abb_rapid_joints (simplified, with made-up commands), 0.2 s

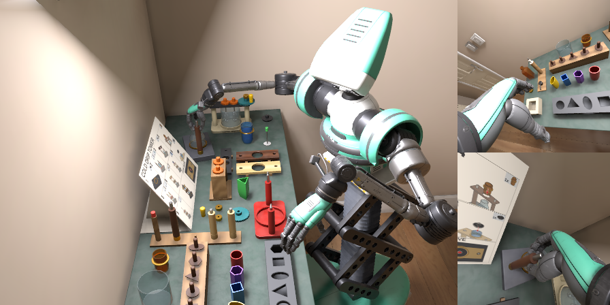R joints -20 69 37 108 44 -81 55, 430 -572 161, -1 0 -100, 63 -77 0, 16, tips 11 31 124, 24 62 125, 6 63 125, -10 43 56, -22 42 51. L joints 36 68 4 117 68 -94 24, 471 371 309, 0 0 -100, -100 0 0, 96, tips 15 12 123, 21 -106 124, 4 -106 125, -12 -107 122, -28 -104 102. Torso joints 230. Base. Camera 991 1209 1226, -31 -78 -54, -91 41 -8
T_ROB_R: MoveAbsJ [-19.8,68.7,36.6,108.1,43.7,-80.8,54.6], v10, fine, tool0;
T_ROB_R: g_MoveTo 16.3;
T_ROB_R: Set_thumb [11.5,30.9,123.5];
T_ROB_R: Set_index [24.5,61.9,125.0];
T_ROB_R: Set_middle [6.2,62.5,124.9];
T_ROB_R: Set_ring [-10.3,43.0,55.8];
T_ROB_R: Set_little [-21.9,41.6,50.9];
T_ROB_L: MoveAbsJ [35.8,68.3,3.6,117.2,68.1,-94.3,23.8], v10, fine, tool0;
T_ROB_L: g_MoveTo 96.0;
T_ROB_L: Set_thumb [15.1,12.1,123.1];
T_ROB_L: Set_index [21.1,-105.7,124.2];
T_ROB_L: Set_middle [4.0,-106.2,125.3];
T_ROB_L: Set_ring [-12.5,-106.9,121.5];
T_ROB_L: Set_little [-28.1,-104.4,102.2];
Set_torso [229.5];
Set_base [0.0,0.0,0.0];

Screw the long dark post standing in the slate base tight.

T_ROB_R: MoveAbsJ [-20.4,67.0,38.9,107.4,46.8,-77.7,45.4], v50, fine, tool0;
T_ROB_R: g_MoveTo 1.4;
T_ROB_R: Set_thumb [19.6,47.8,117.7];
T_ROB_R: Set_index [22.5,54.2,122.3];
T_ROB_R: Set_middle [5.7,53.5,121.0];
T_ROB_R: Set_ring [-10.6,42.9,55.8];
T_ROB_R: Set_little [-21.4,41.5,51.2];
T_ROB_L: MoveAbsJ [35.9,68.3,3.5,117.0,68.1,-94.3,23.8], v10, fine, tool0;
Set_base [0.0,-0.2,0.0];
